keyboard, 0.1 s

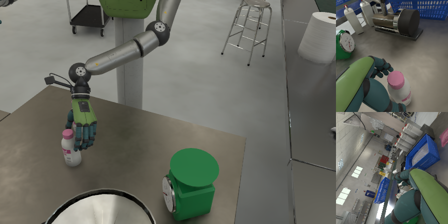R -430 250 771, 95 -17 -27, -25 14 -96, 96, tips 15 -12 123, 21 106 124, 4 106 125, -13 107 122, -28 104 102. L -273 647 651, -32 92 -23, -59 -1 81, 77, tips 15 -1 124, 21 -93 126, 4 -93 125, -12 -93 122, -27 -96 107. Camera 1454, 5 61 79, 100 -8 0

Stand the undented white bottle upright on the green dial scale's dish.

L> a2 f5 s1 x7 thumb 0 -2 0 index 0 2 0 middle 0 3 0 ring 0 3 0 little 0 -3 -2
